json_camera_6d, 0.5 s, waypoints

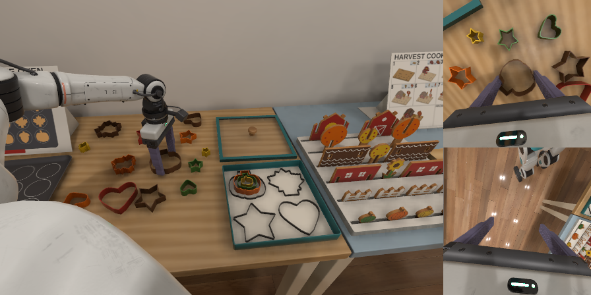R 431 252 19, 0 76 64, -27 -62 74, 128. L -185 44 732, 0 76 64, -20 63 -75, 91. Base. Head 40 40. Camera 528, 0 -77 -64
{"right": {"position": [0.431, 0.252, 0.019], "rotation": [-0.963, 0.174, -0.204, -0.268, -0.621, 0.737], "gripper": 0.128}, "left": {"position": [-0.185, 0.044, 0.732], "rotation": [0.981, 0.127, -0.148, -0.195, 0.632, -0.750], "gripper": 0.091}, "base": [0.000, 0.000, 0.000], "head": [0.701, 0.699]}

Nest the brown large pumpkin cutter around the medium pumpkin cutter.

{"right": {"position": [0.431, 0.252, 0.019], "rotation": [-0.963, 0.174, -0.204, -0.268, -0.621, 0.737], "gripper": 0.128}, "left": {"position": [-0.146, 0.011, 0.685], "rotation": [0.972, 0.151, -0.180, -0.235, 0.629, -0.741], "gripper": 0.083}, "base": [0.000, 0.000, 0.000], "head": [0.700, 0.699]}
